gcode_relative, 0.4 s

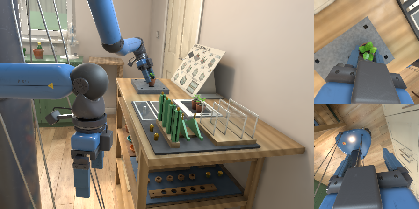R 225 -234 45, 0 0 -100, 0 -100 0, 94. L 293 670 66, 44 -23 -87, -46 -89 0, 43. Base. Camera 374 -694 393, -2 94 -33, 100 5 8

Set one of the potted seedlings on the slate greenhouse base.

T2 G91 G1 X-0.1 Y-0.1 Z-10.6 A0.0 B0.0 C0.0 S41.0
